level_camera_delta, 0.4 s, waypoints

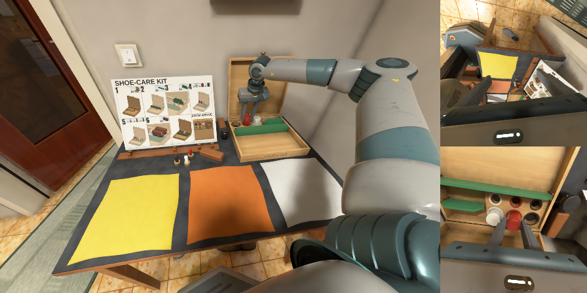R 142 394 676, -4 97 26, -99 0 -14, 39. L -525 178 231, 45 87 22, -45 0 89, 128. Head -26 41. Camera 460, 0 66 75, 100 0 0

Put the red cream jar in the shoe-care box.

R500506501500500500486 L500500500500500500500
